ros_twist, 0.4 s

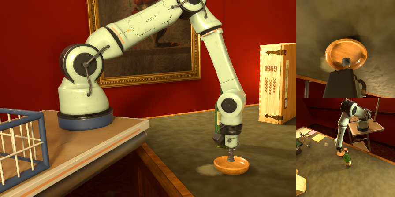R 507 -459 28, 0 0 -100, 0 -100 0, 40. Camera -445 -675 441, 86 47 -19, 47 -88 -5

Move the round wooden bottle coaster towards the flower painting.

twist: {linear: {x: 0.001, y: -0.001, z: -0.020}, angular: {x: 0.00, y: 0.00, z: 0.00}}
gripper: {position: 0.000}
